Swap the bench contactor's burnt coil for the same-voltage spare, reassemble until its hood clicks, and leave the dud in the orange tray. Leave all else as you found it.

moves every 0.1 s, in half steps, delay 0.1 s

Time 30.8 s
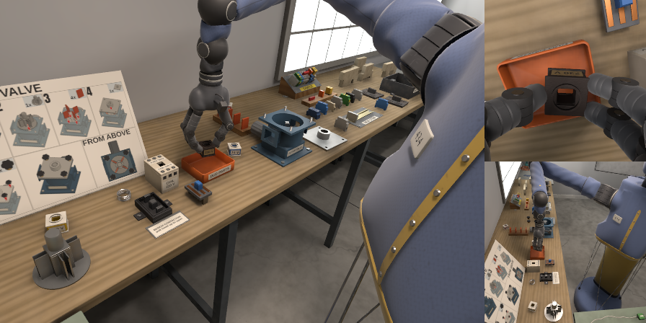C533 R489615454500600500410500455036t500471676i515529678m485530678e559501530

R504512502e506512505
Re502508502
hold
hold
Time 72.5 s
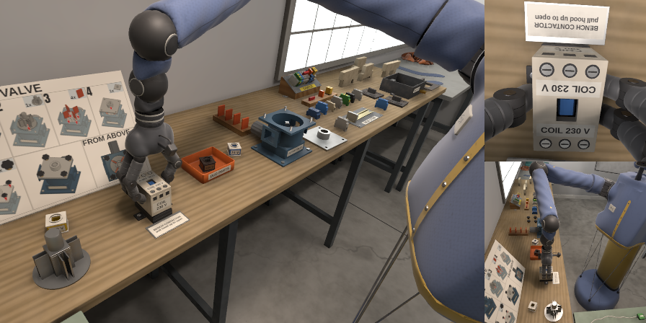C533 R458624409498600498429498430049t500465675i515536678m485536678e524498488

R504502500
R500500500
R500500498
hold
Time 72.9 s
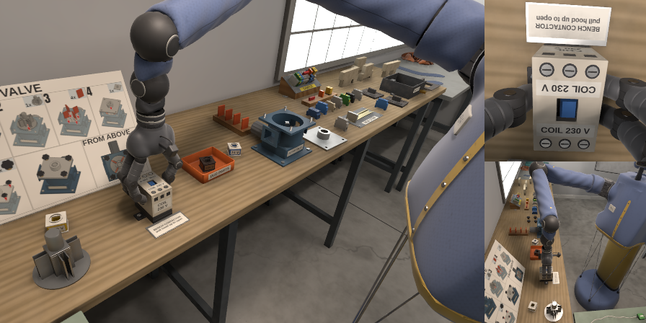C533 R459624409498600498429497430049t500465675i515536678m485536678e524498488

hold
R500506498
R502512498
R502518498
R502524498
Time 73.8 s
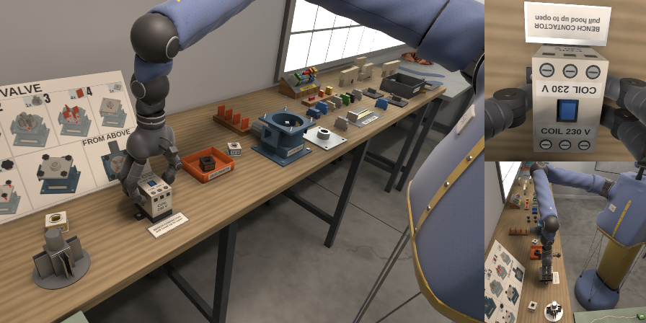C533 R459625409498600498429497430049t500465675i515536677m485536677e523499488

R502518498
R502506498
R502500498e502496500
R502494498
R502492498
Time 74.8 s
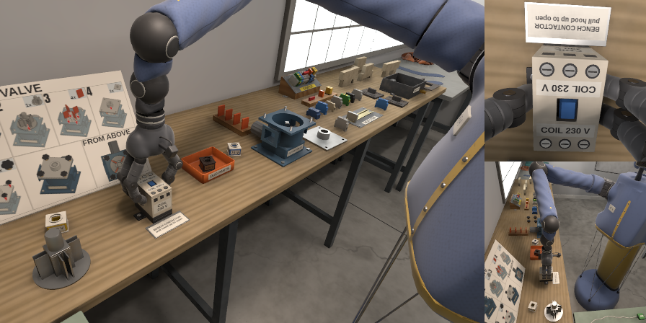C533 R459625409498600498429497430049t500465675i515536678m485536678e524498488

Rt500498500i500502500m500502500
Rt500497500i500503500m500503500
Rt500492501i500507500m500507500
Rt500487501i500514500m500513500
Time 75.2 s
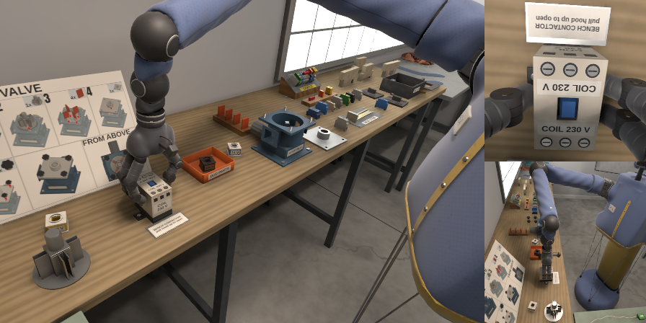C533 R459624409498600498429497430056t500461675i515539678m485539678e524498488

Ri500510500m500510500
hold
hold
R500492498
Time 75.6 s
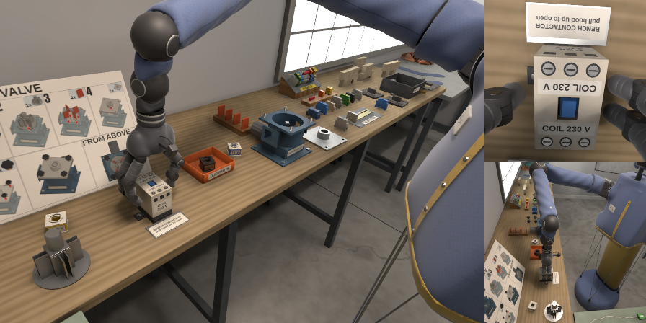C533 R459624409498600498429497430079t500449676i515550678m485550678e524498488

R500478498
R502454496
R505428494
R514416485e513452495
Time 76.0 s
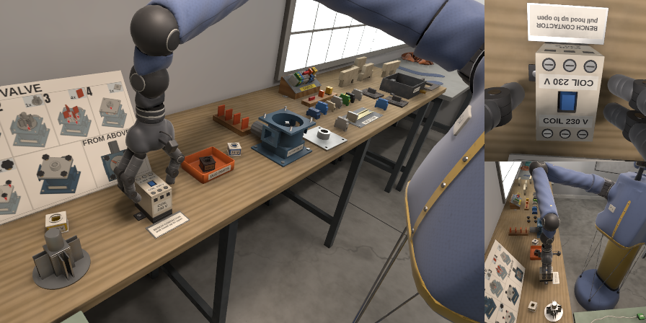C533 R459620409498600498429497430079t500449676i515550678m485550678e525495489

R529420471e511452491
R538434460e507462489
R541452456
R536470461
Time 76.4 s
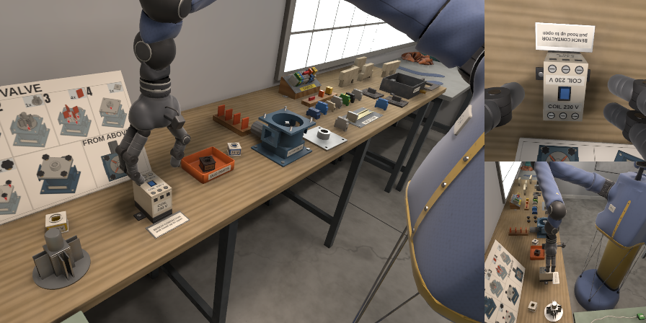C533 R464604404498600498429497430080t500449676i515550678m485551678e528485488

R527480472e501476486
R515488485e501476486
hold
R502498496
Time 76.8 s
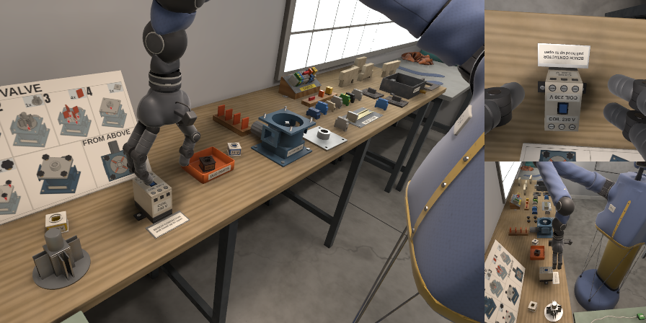C533 R469599398498600498429497430080t500449676i515550678m485551678e529479485

hold
hold
hold
hold
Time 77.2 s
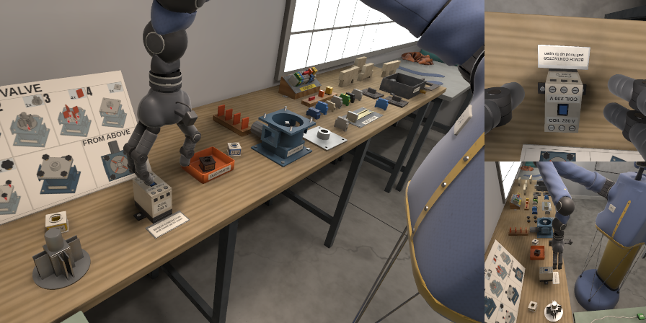C533 R469599398498600498429497430080t500449676i515550678m485551678e529480485

hold
hold
hold
hold
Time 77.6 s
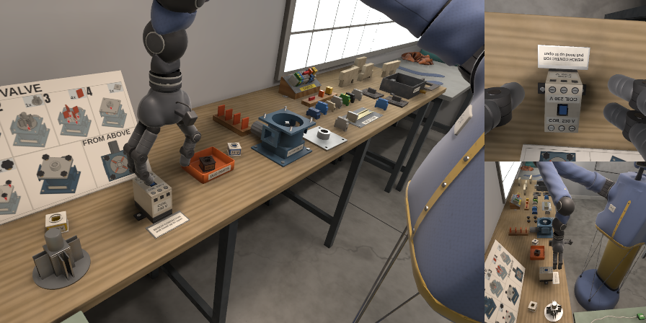C533 R469599398498600498429497430080t500449676i515550678m485551678e529480485

hold
hold
hold
hold
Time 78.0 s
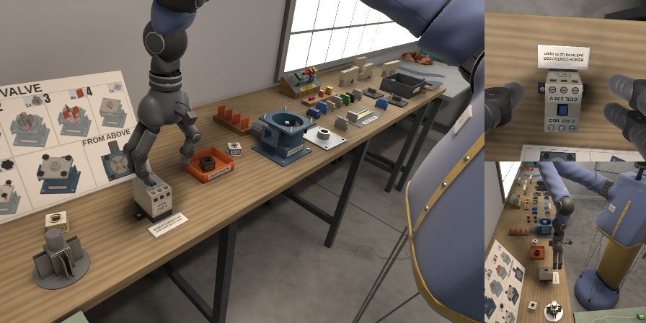C533 R469599398498600498429497430080t500449676i515550678m485551678e529480485

done
